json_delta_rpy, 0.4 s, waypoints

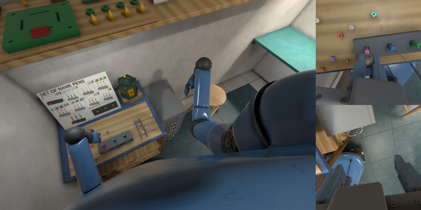R 485 -415 225, 0 0 -100, 0 -100 0, 94. L 405 226 168, 17 -4 -98, -22 -98 0, 15. Base. Camera 93 -24 927, 47 -18 -87, -35 -94 0

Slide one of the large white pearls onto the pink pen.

{"right": {"position": {"x": 0.1, "y": -0.1, "z": 0.0}}, "left": {"position": {"x": 0.3, "y": -0.1, "z": -44.3}, "rotation": {"roll": 0.0, "pitch": -0.1, "yaw": 0.0}, "grip": 0.13}, "base": {"forward": -0.1, "left": 0.1, "turn_left": 0.0}}
